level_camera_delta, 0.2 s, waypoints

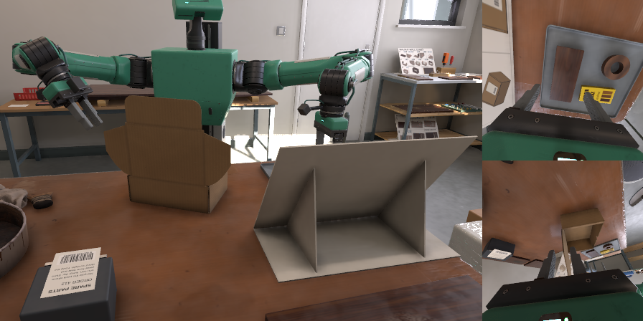R -382 248 877, 59 79 -16, 26 0 96, 29. L 253 348 934, 0 100 -1, -22 1 98, 89. Base. Camera 1246, 1 37 93, 100 -2 0

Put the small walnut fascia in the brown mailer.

R500500500500500500500 L498528502500500500508 B500500500
